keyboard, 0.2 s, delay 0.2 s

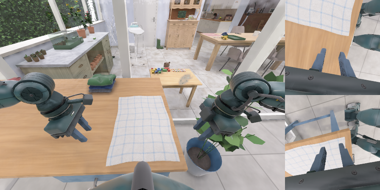R 210 349 213, -23 97 0, 1 0 -100, 33. L -208 349 208, 22 98 1, 3 0 -100, 33. Base. Head 0 39. Camera 1304, 0 63 78, 100 0 0

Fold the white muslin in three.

R> a20 f20 s11 L> d21 f21 s14 q1 l1
